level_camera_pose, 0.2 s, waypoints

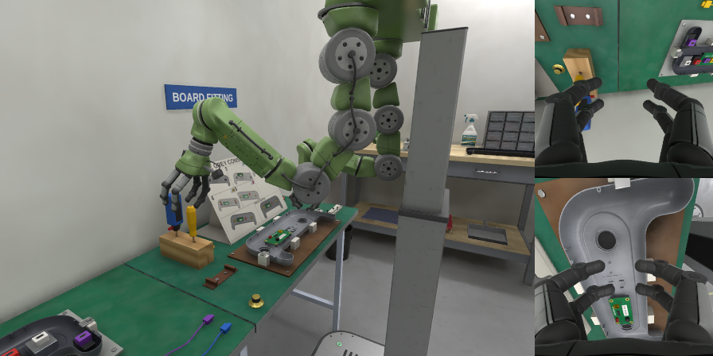R 154 436 1152, -2 100 -3, 78 0 -62, 37, tips 18 -31 133, 18 22 131, -18 23 131, -18 -21 131. L -235 259 750, -38 93 1, -50 -19 -85, 62, tips 18 39 147, 18 -39 147, -18 -39 147, -18 39 147. Base. Camera 519, 0 25 97, 100 1 0
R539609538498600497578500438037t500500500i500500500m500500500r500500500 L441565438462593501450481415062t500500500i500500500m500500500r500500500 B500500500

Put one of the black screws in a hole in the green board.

R543609543497600498577501436025t500507498i500495500m500495500r500505500 L441565437462593502450481415063
